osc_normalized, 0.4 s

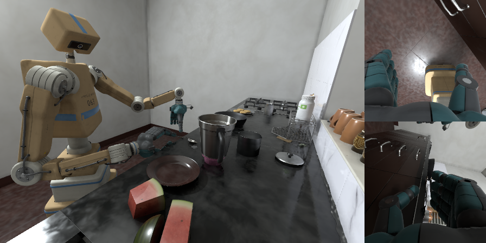R 509 -182 840, 89 46 -1, -9 19 98, 29, tips 0 -29 180, 43 26 183, 14 26 183, -14 26 183, -43 26 183. L 652 242 765, 0 0 -100, 0 -100 0, 156, tips 0 97 180, 43 -93 183, 14 -93 183, -14 -93 183, -43 -93 183. Camera 402 -983 1201, 21 93 -31, 98 -21 3

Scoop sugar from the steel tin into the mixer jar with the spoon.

[0.196, 0.079, 0.002, -0.048, 0.034, -0.102, 0.62, 0.000, 0.000, 0.000, 0.000, 0.000, 0.000, 0.000, 0.000, 0.000, 0.000, 0.000, 0.000, 0.000, 0.000, 0.000, 0.001, 0.003, -0.002, 0.000, 0.000, 0.000, -1.00, 0.000, 0.000, 0.000, 0.000, 0.000, 0.000, 0.000, 0.000, 0.000, 0.000, 0.000, 0.000, 0.000, 0.000, 0.000]
